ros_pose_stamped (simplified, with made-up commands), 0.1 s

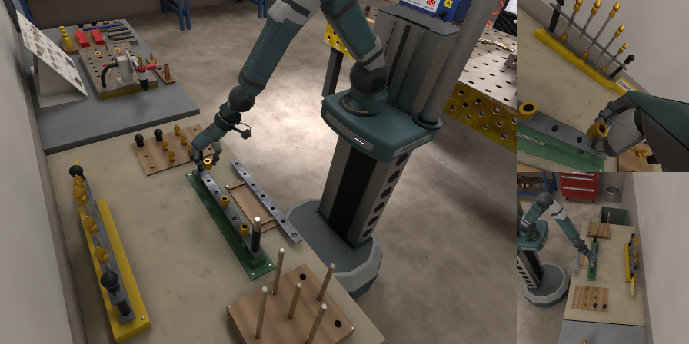R 560 -128 133, 0 0 -100, 96 -28 -1, 22, tips 15 27 125, 24 65 125, 6 63 125. Base. Camera 881 586 837, -43 -59 -69, -83 55 5
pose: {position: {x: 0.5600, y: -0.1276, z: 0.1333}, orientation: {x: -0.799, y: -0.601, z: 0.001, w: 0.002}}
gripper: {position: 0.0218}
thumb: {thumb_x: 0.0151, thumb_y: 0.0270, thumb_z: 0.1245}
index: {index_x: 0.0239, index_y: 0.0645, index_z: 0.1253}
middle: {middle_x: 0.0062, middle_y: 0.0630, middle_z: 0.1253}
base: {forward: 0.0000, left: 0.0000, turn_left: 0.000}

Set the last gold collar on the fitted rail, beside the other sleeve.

pose: {position: {x: 0.5604, y: -0.1262, z: 0.0976}, orientation: {x: -0.797, y: -0.604, z: -0.001, w: -0.001}}
gripper: {position: 0.0073}
thumb: {thumb_x: 0.0161, thumb_y: 0.0358, thumb_z: 0.1224}
index: {index_x: 0.0229, index_y: 0.0589, index_z: 0.1237}
middle: {middle_x: 0.0061, middle_y: 0.0601, middle_z: 0.1242}
base: {forward: -0.0001, left: 0.0000, turn_left: 0.000}
